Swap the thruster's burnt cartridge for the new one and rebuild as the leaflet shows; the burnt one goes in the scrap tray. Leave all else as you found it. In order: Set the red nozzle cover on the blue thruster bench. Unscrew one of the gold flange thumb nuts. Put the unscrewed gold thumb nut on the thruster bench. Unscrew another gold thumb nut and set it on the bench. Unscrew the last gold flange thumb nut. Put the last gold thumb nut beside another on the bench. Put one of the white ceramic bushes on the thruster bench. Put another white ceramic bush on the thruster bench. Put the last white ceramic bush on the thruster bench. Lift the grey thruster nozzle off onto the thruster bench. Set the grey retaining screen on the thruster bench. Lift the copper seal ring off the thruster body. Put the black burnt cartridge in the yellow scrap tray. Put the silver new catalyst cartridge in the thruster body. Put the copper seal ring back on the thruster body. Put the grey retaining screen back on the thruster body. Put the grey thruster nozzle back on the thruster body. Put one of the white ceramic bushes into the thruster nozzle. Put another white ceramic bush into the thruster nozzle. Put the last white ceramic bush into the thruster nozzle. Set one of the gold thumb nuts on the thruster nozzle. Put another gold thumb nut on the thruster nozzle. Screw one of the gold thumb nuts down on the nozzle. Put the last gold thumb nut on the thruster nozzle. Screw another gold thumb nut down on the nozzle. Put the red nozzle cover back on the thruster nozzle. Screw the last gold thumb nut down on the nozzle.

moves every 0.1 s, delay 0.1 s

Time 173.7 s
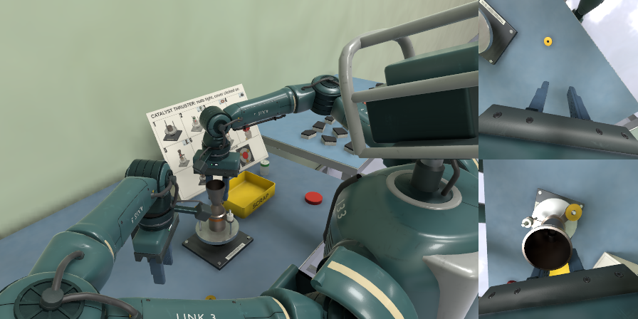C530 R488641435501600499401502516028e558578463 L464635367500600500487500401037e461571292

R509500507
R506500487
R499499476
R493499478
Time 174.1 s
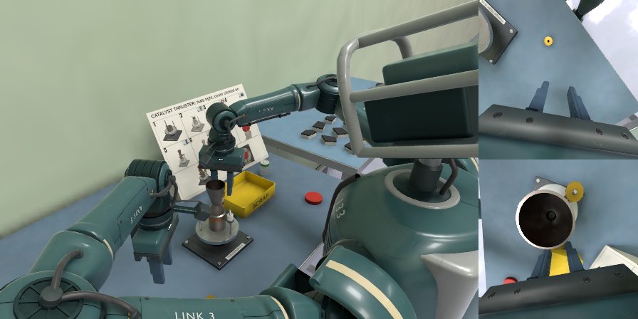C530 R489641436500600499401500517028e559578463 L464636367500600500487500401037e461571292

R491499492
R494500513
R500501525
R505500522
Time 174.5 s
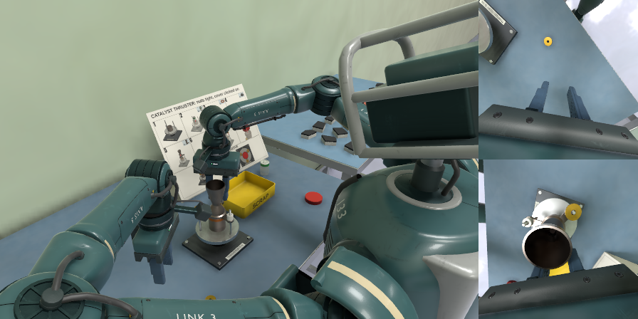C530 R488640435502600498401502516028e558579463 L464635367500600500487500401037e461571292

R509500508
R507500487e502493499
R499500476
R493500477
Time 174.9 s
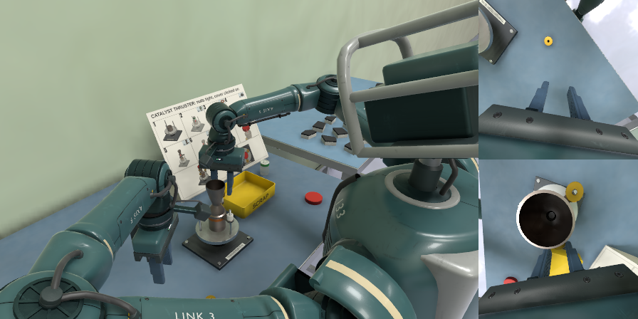C530 R490641438500600499401500517028e560578464 L464636367500600500487500401037e461571292

R491499491
R496498505
R503498511
R504498511
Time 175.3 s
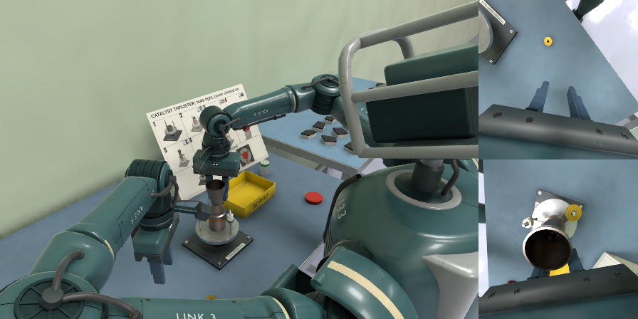C530 R488640433501600499401501516027e558577462 L464635367500600500487500401037e461571292

R502500504
hold
R500500499500500500489
R500500500
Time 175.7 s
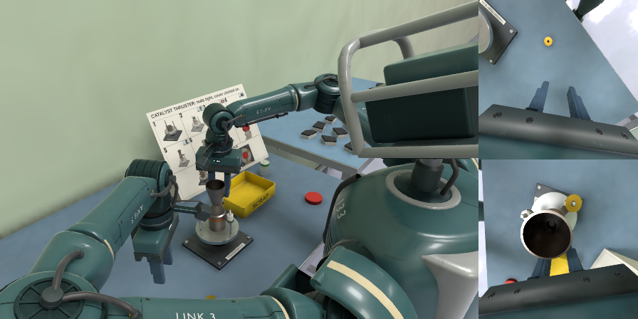C530 R488640435501600499401501516027e558578463 L464636367500600500487500401037e461571292

hold
hold
R500500500501498500500
R500498500501492500490
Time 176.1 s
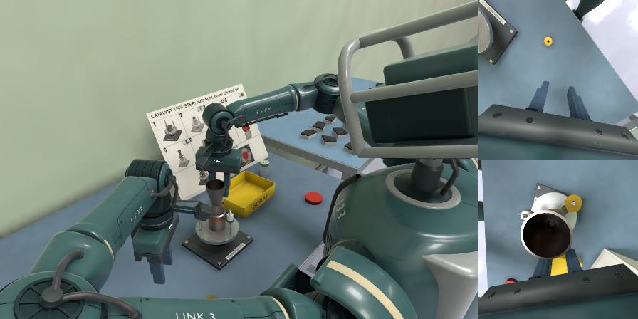C530 R488640435500600499401501516024e558577463 L464636367500600500487500401037e461571292

R500496500500487500500
R500497500500489500500
hold
hold
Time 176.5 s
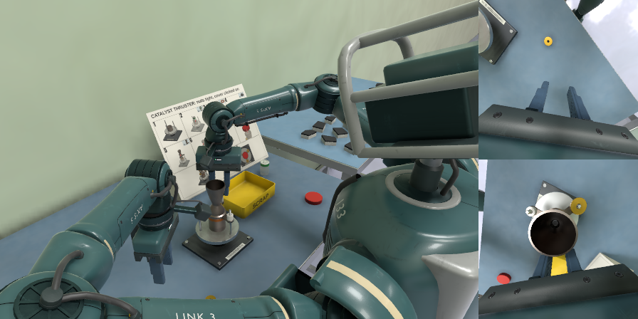C530 R488639435500600499400500502024e558578463 L464636367500600500487500401037e461571292

hold
hold
hold
L499500500
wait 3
R500492500 L500499510
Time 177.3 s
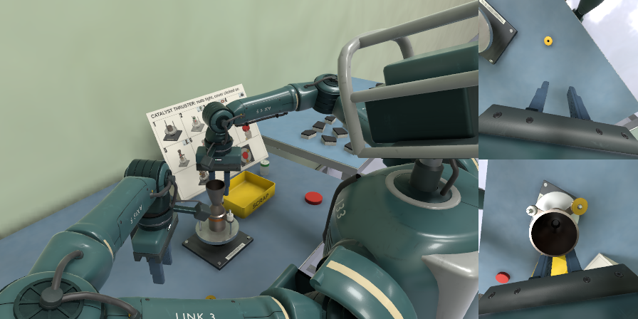C530 R488639435500600500400500502024e558578463 L464636367500600500487500401037e461571292

R502485501 L500498522
R513485507 L500497536e498487537
R527491512 L501496545
R539501513499501500500 L502495551
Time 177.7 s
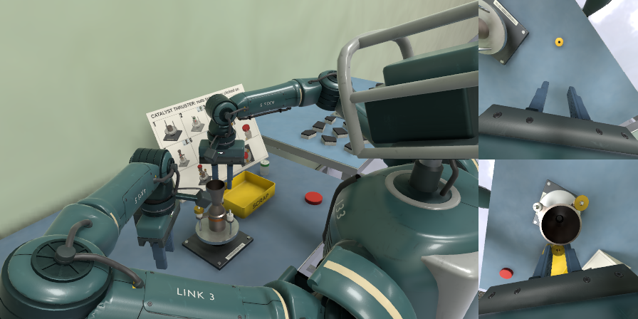C530 R494634437500600500400500502024e564575465 L464634380500600500487500401037e460567306

R545510510499502500500 L503495553
R546517507500503499500e540503518 L504496552
R546520505500503499500e539504515 L505496552
R545524504500504499500 L508498551
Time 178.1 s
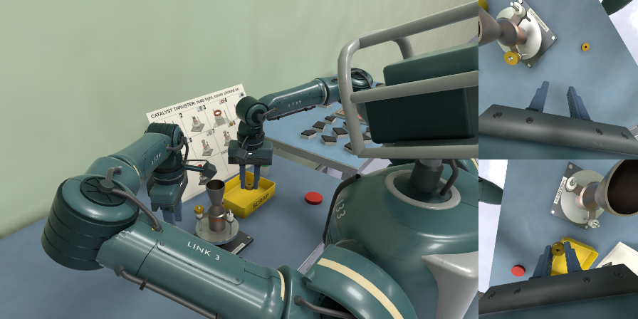C530 R513640441500600499400500505024e581577473 L465633403500600500487500401037e461566329

R542528504500504500500 L511500548
R539533502500504500500 L511505536
R535537501500504499500 L509509522e508503522
R528540501500503499500 L505507509
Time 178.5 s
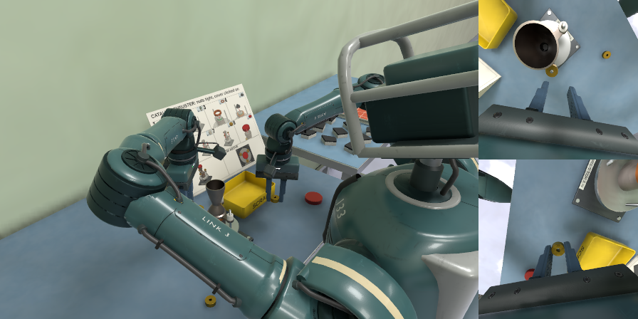C530 R530653442500600499401500511024e595583478 L470634418500600500487500401037e466568344

R521542500500503500500
R512536500500503500500 L500500500
R506527500500503500500e499508501
R501514500e499503501
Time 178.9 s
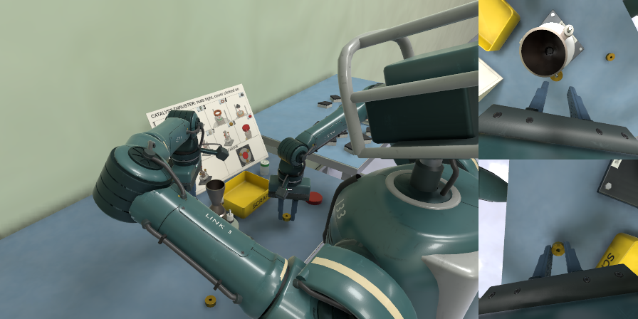C530 R536667442501600499401501515024e598589479 L470635419500600500487500401037e466567345

R500504500
hold
hold
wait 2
R499500501
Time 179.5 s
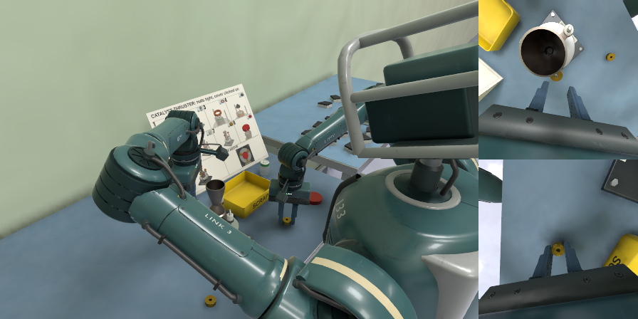C530 R536669442500600499401500516024e598590479 L470635419500600500487500401037e466567344

hold
hold
hold
R500502499 L507505502
R500505499 L513509504
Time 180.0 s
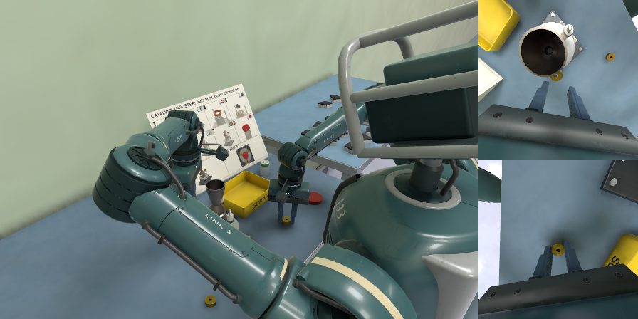C530 R536669442500600499401500516024e597590479 L470635419500600500488500401037e466568345

R500507499 L514511505
R500507500 L510510504
R500505500 L505508502
R500503500 L501505500
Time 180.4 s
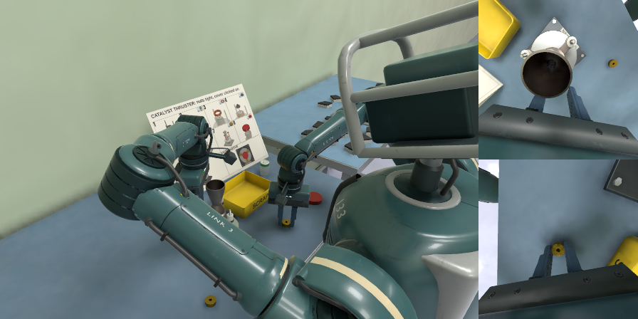C530 R536672442500600499401501516024e597592479 L475640420500600500487500401037e467569347

hold
L500501500
hold
R500502500500500500514 L500500500500500500475
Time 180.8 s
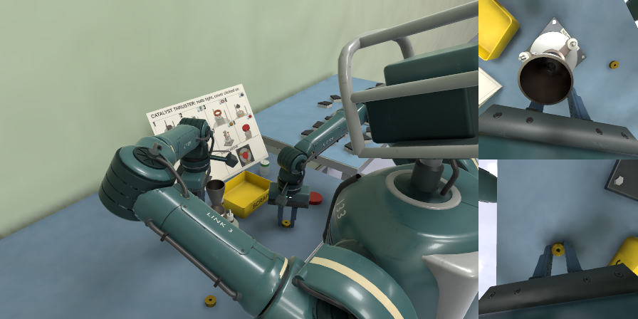C530 R536672442500600499401500516024e597592479 L475640420500600500487500401037e466569347

hold
hold
hold
hold
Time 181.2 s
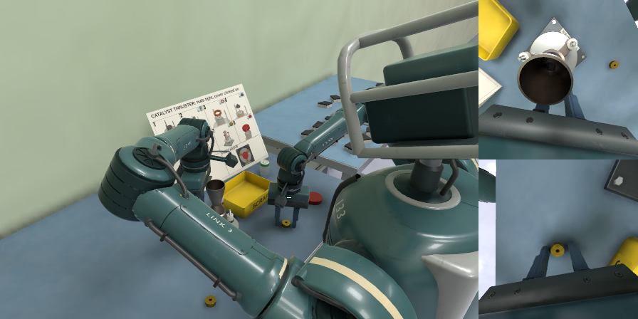C530 R535672442500600499401500515037e596592479 L475640420500600500487500401023e466569347

hold
R502497500 L500500501500493500500
R502490499 L500500501500480500500
R500478500 L500500501500470501500
R500465502 L500500501500466501500
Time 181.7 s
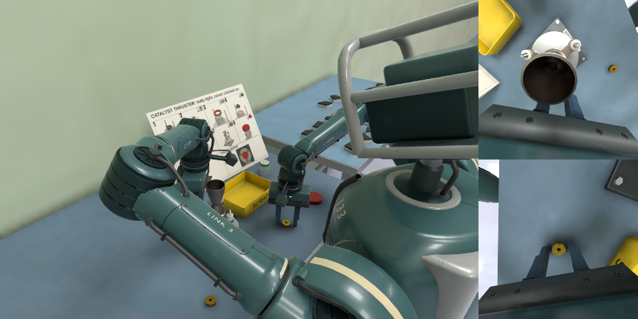C530 R536670442500600499401500516038e597591479 L475640420500600500500500400023e467569347

R501456505500500500491 L500500501500473500514e505492501
R503452510 L500500501501486500504
R504454516e519483496 L502500503
R505457523e521486496 L507500507
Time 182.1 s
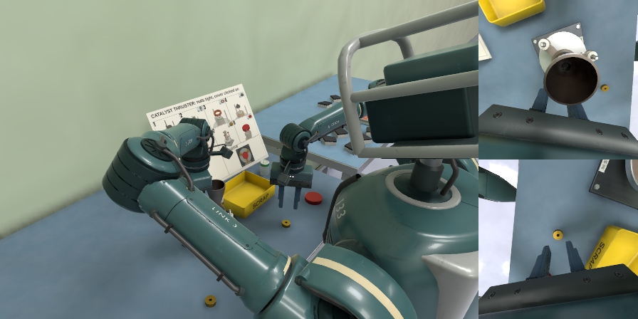C530 R537651445500600500401500516029e605583478 L476640421500600500535501406027e469566348

R505464527e519492497 L510500506
R506475528e516498498 L509500498
R505486521e511498498 L499500491
R502494510e505499499 L483499487
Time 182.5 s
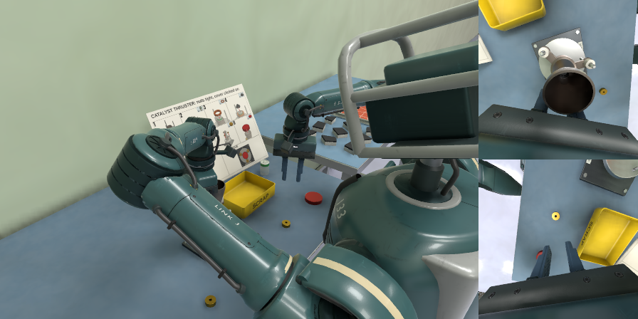C530 R539638456500600499401500516029e612581477 L479640421500600501535501406027e469565348

L476499491
L483500500
R500500499500500500500 L500501510
L517500514
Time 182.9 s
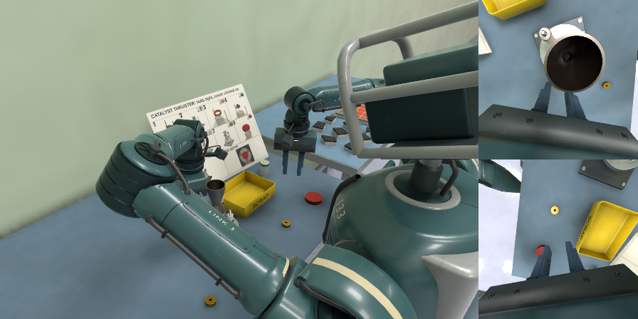C530 R539637457500600500401500516029e612581477 L472640419500600501535501407027e467567346

L524500509
L517500501
L501500492
L483499487
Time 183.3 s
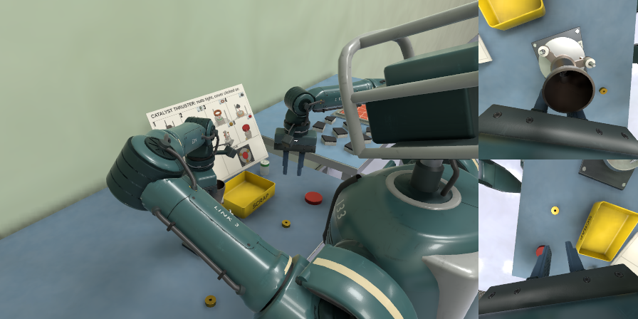C530 R539637457500600499401500516029e612581477 L478640421500600500535500406027e469566349

L477499492
L483500501
L499500509
L517501513
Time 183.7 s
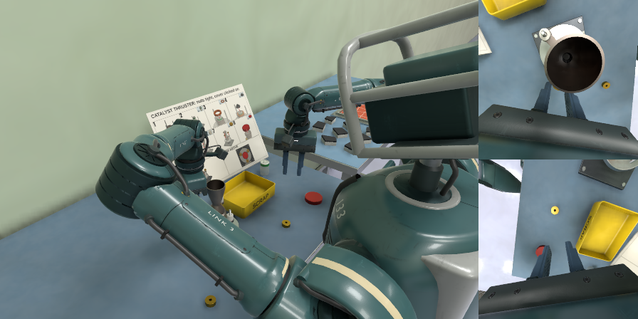C530 R539637457500600499401500516029e612581477 L472640420500600500535500406028e467567347

L524500510e509494511
L517500501
L501500492
L483500487
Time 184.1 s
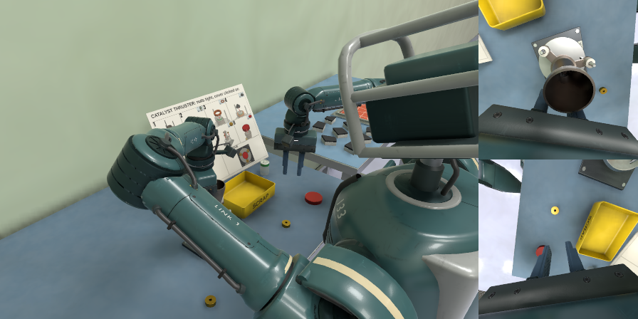C530 R539637457500600499401500516029e612581477 L479640421499600500535500406027e469565348

L477499491
L483499500
L499500510
L517501514
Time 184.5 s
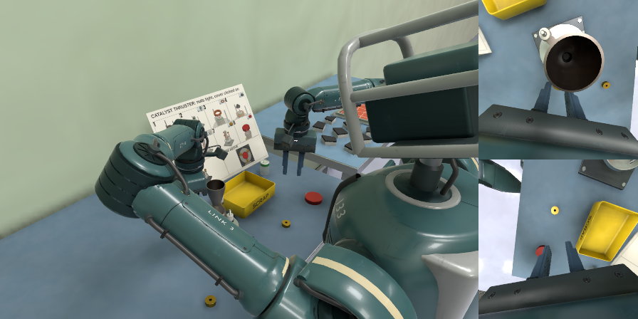C530 R539637457500600499401500516029e612581477 L472640419500600501535501406027e467567346

L525501510
L517500501
L501500492
L483500487
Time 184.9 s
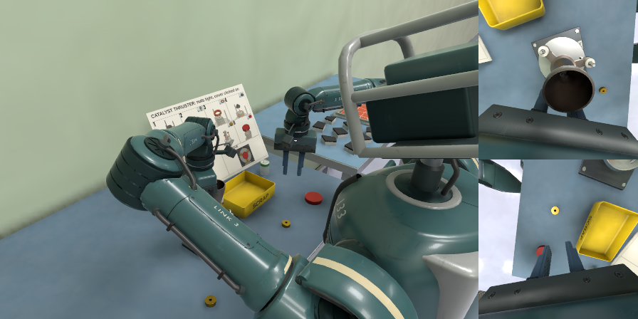C530 R539637457500600499401500516029e612581477 L479640421499600500535500406027e468566348

L477500492e495501491
L484500500
L500499510
L517500514
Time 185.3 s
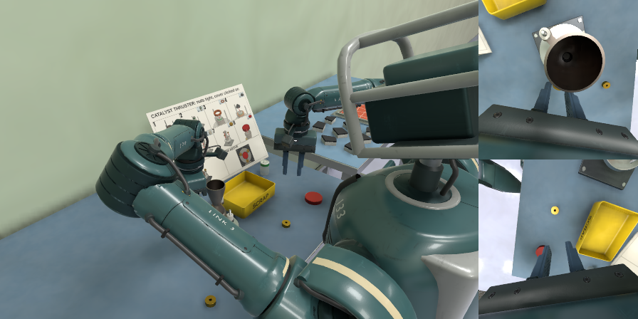C530 R539637457500600499401500516029e612581477 L472640419500600501535501406027e467566346

L524500510
L517500501
L501500492
L483500487
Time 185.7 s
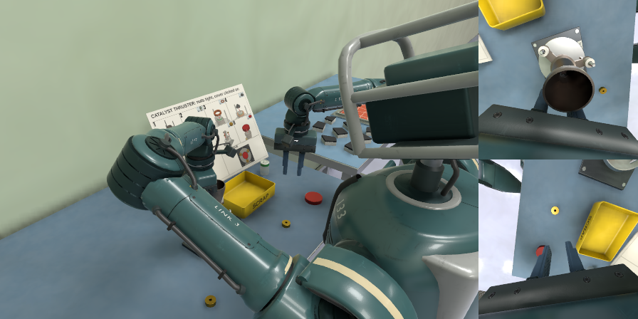C530 R539637457500600499401500516029e612581477 L478640421499600500535500406027e469566349

L477500491
L484500501
L499500509
L517500514
